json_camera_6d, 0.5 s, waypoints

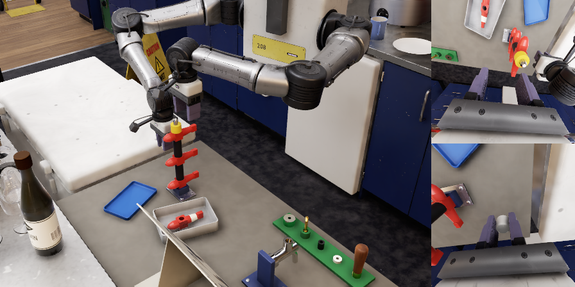R -168 1 1614, 2 83 56, -60 -43 67, 23. L -81 -94 1370, 2 83 56, -60 -43 67, 54. Base. Camera 974, -2 -83 -56
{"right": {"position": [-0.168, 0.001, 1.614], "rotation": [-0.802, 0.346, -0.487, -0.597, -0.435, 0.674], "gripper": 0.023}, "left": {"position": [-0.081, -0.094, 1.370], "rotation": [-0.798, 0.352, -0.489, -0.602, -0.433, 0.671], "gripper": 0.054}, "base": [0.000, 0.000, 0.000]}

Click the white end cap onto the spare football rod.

{"right": {"position": [-0.152, -0.065, 1.517], "rotation": [-0.802, 0.348, -0.485, -0.597, -0.435, 0.674], "gripper": 0.000}, "left": {"position": [0.018, -0.065, 1.314], "rotation": [-0.798, 0.355, -0.487, -0.602, -0.432, 0.672], "gripper": 0.054}, "base": [0.000, 0.000, 0.000]}
